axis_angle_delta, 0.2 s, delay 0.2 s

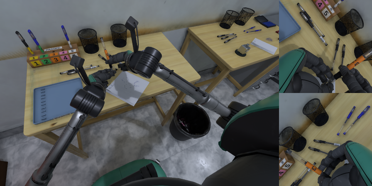R 537 -103 878, 52 71 -48, 60 -70 -39, 5, tips 14 37 124, 23 57 125, 6 57 125, -10 40 62, -21 39 56. L 510 -97 842, 48 -82 -30, -66 -57 49, 5, tips 15 -36 124, 23 -57 125, 7 -56 125, -10 -43 56, -22 -41 51. Base. Head -24 46. Camera 152 -33 1227, 49 -28 -83, -40 -91 8

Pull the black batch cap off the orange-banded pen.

right position: 0.1 0.0 0.2; rotation: 0.04 -0.45 -0.89 0.1; gripper: 0.0; thumb: 0.2 1.8 -0.7; index: -0.2 -0.9 -0.3; middle: 0.0 -0.8 -0.4; ring: 0.0 0.1 -0.4; little: -0.1 0.2 -0.4
left position: -0.2 0.0 -0.1; gripper: 0.0; thumb: 0.1 -1.7 -0.6; index: -0.2 0.9 -0.3; middle: -0.1 0.8 -0.4; ring: 0.0 0.1 0.0; little: 0.1 0.0 0.0
head: 0.1 -0.1
